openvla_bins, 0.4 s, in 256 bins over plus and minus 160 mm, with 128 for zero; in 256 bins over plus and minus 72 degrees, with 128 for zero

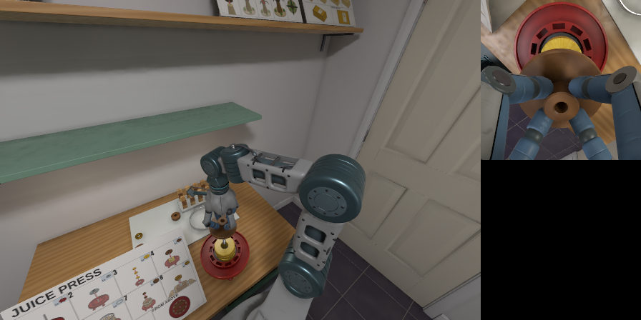R -64 222 628, 0 83 55, 77 -35 53, 30, tips 0 -24 156, 25 0 156, 0 25 157, -25 0 156. Base. Camera 782, 0 -83 -55

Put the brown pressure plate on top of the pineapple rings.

128 143 138 129 128 127 25 128 128 128 128 128 128 128 128 128 128 128 128 128 128 128
